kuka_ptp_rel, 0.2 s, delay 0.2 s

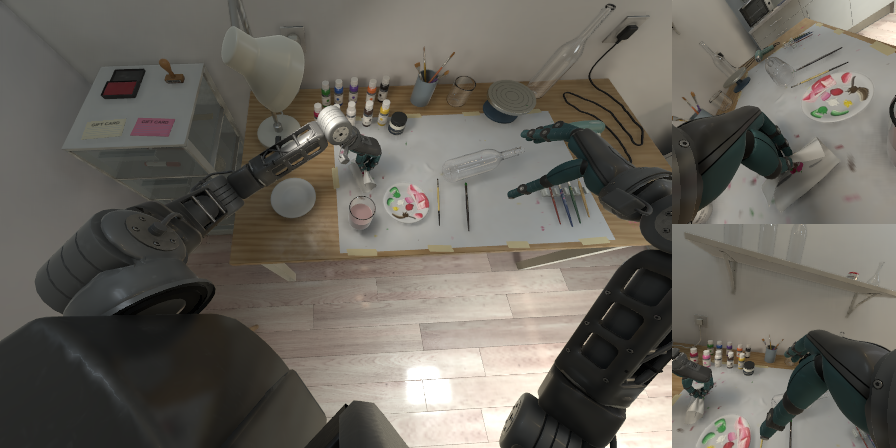R joints 54 13 -28 90 57 -72 13, 630 7 349, 2 51 -86, 80 50 31, 96, tips 15 -12 123, 21 106 124, 4 106 125, -13 107 122. L joints 16 37 -11 97 48 -69 -12, 571 319 62, 0 0 -100, -90 43 0, 0, tips 15 -40 123, 21 -54 124, 4 -54 124, -13 -51 122. Torso joints 401. Base. Camera 197 42 699, 24 27 -93, 76 -65 0

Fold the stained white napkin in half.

L: PTP_REL {A1 0.49, A2 -0.36, A3 -0.41, A4 -1.21, A5 0.27, A6 0.44, A7 -1.08}
